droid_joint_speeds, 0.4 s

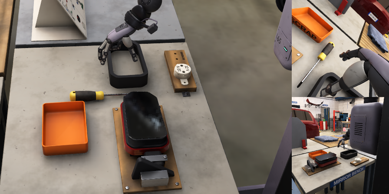R joints 132 39 2 110 6 10 -34, 497 -241 109, -3 20 -98, 100 -6 -4, 81, tips 13 -9 104, 20 87 105, 5 89 106, -8 34 55. Torso joints 809. Base. Camera 665 870 969, -17 -73 -67, -98 18 6

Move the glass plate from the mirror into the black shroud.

[0.06, -0.70, 0.33, 0.38, 0.60, 0.43, 0.12, 0.00, 0.000, 0.000, 0.000, 0.000, 0.000, 0.000, 0.000, 0.000, 0.000, 0.000, 0.000, 0.000, -0.003, 0.000, 0.000, 0.000]
